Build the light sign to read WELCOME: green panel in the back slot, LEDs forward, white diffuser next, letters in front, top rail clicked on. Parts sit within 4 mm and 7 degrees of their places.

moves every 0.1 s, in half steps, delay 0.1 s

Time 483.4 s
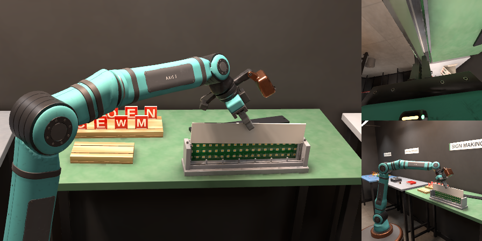C526 R564673598558581506489500599003

R497520498501500494500
R497528498500500496500
R497540496
R497550496
R497556496
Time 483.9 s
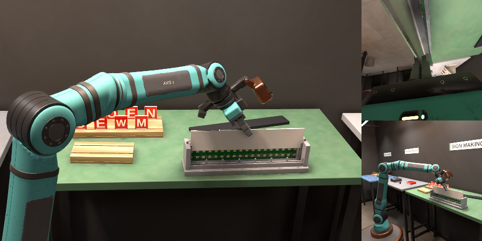C526 R564680598560580506489500599003

R497554496
R497544496
R499532497
R499520497
R499510497
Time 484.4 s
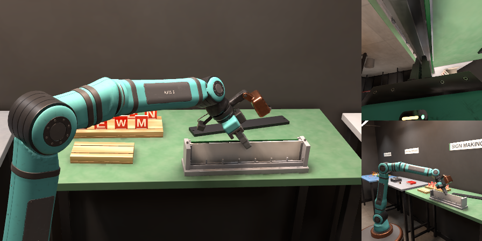C526 R564690598560580506489500599003

hold
hold
hold
R499498497501500498510
R499498497501500498508
hold
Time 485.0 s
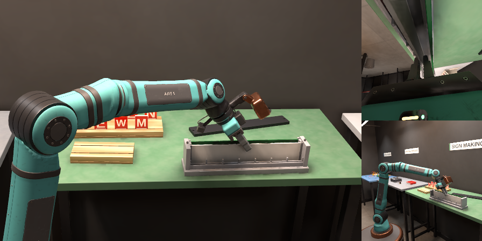C526 R564691598560580506489500599012

R499498497500500500500
hold
hold
hold
R499468497
R496440500
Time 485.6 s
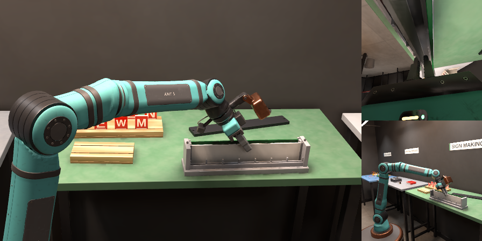C526 R564690598560580506489500599011

R484414507
R468412521
R441434540
R417462559501500498513
R397486573
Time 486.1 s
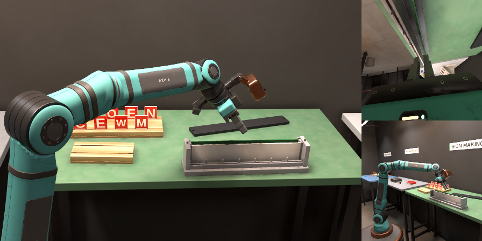C526 R556675604560579506490500599015

R389494580
R385498583501500498500
R384498585
R384498585
R385496583500500500500
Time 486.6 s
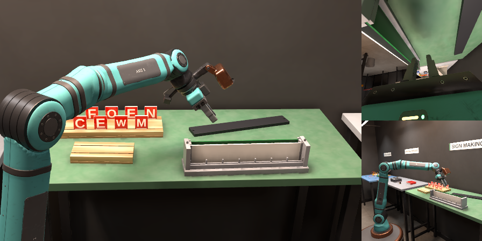C526 R532675622562578506490500599024

R385496583
R385496583501502498500
R384498585
R384498585
R384498585
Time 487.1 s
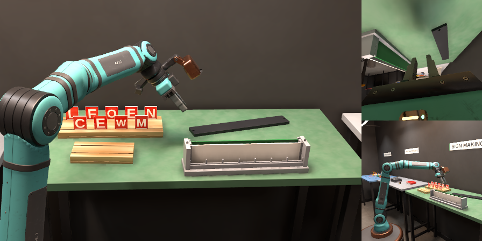C526 R508675640563578506491500600024

R385496583500500500500
R385498583
R387498584501500498500
R393498578
R400502573
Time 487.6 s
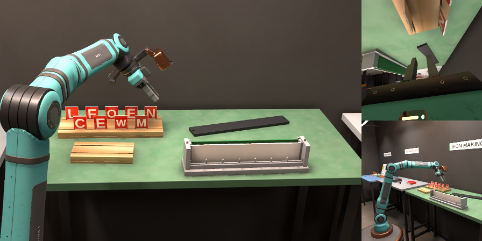C526 R486675657563577506491500600024

R409512566
R417524559500500500500
R437538543
R460542526
R483532509
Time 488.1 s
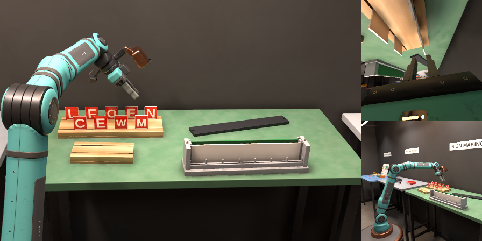C526 R469680670564577505491500600024

hold
hold
hold
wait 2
R499520497
R499542497501502498500
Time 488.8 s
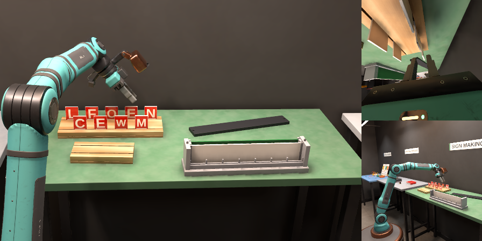C526 R468684671564577506491500600024

R499558497
R498552499
R499532497500500500500
hold
R499502497
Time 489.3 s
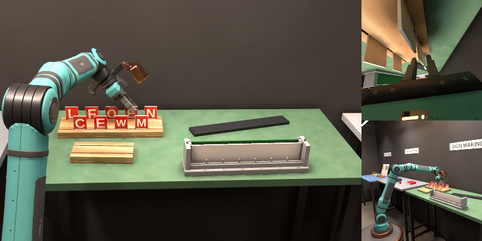C526 R468694671564577505492500600024

hold
R499498497500500500476
R499496497
hold
hold
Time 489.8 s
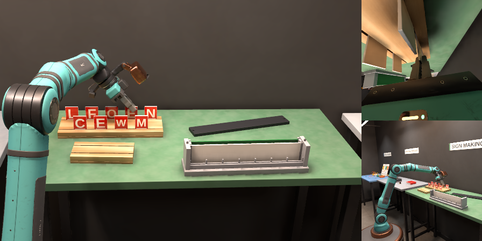C526 R468694671564577505492500600003

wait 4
R497496496
hold
hold
R499470497
R500442496
R509406491
R520386484
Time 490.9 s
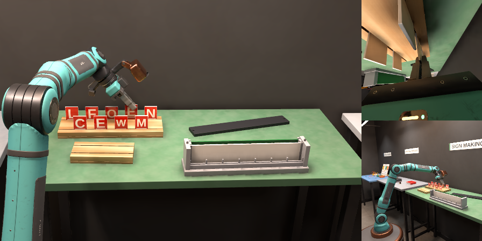C526 R468689671564577505492500600003

R541382475
R562390463
R586420452
R603448443501498498500
R614474435
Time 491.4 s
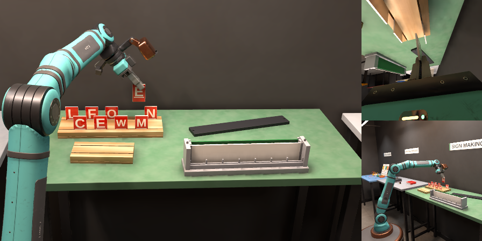C526 R477668666564577505492500600003

R617488433
R617494433
R619496434500500500500
R619498434
R619496434
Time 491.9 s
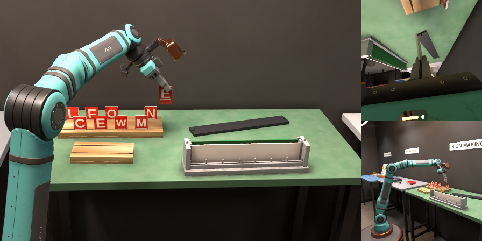C526 R505666651564577506491500600003

R618496431
R618496431
R617496433
R617496433
R617496433
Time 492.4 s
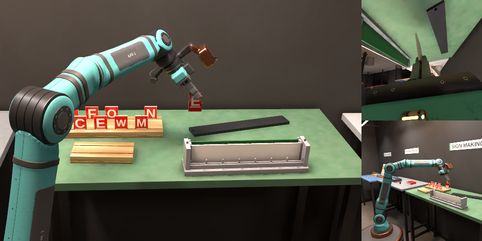C526 R528666638563577506491500600003

R620496432501498498500
R619496434
R619496434
R617496433
R618496431
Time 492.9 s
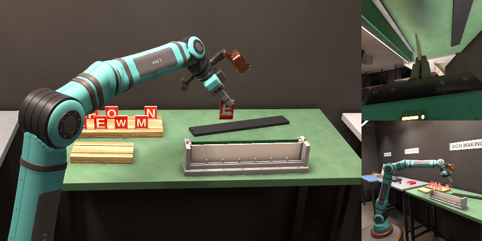C526 R556666623564577507490500599003

R618496431
R618496431
R620496432
R617498433
R610496438
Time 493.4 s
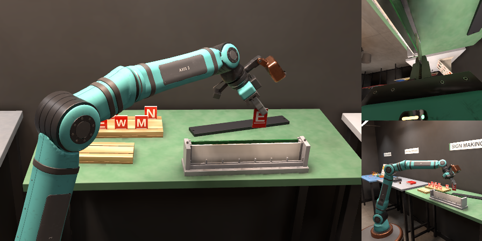C526 R579666610563577507490500599003

R597496444
R584500451
R572506457
R555518467
R538524477
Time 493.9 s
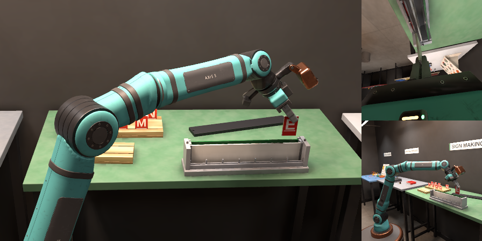C526 R601667598564577507490500599003

R519520486
hold
R500500496500498500500
hold
hold
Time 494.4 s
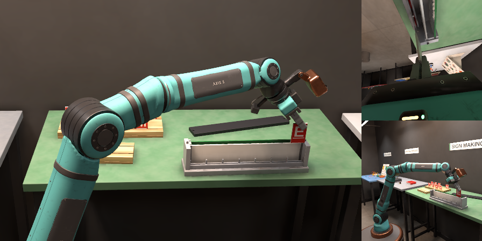C526 R605670596564577507489500599003

hold
hold
R497514498501500494500
R495530497501500489500
R493548496503500483500
R493552496501500482500
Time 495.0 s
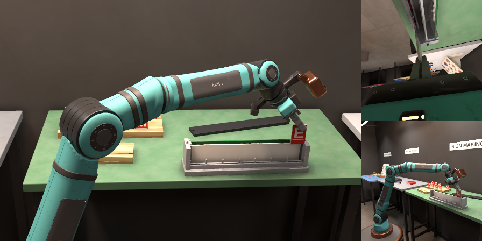C526 R604673596567574508489500599003

R495546497501500487500
R496536500
R497522498
R495514497
R495506497
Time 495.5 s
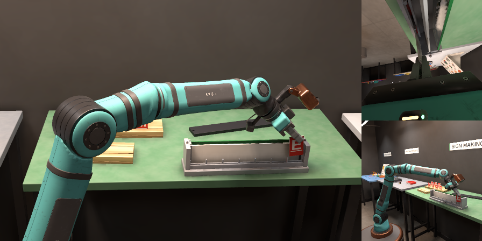C526 R604682596572569508489500599003

R495504497501500503500
R499506497500500509500
R502512497498500515500
R505520498497500517500
R505524498498500515500
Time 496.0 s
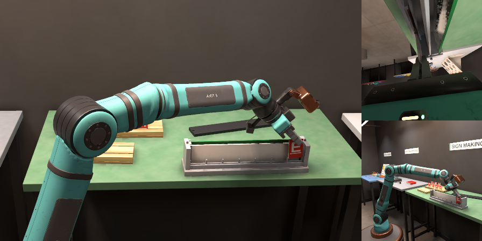C526 R604684596568573507489500599003

R505528498499500511500
R504524497
R502520497
R499514497
hold
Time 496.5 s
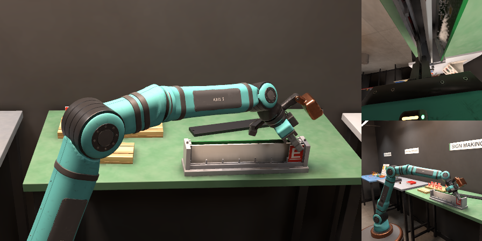C526 R605690596564577507489500599003

hold
hold
R499498497500500500510
R499496497500500500508
hold
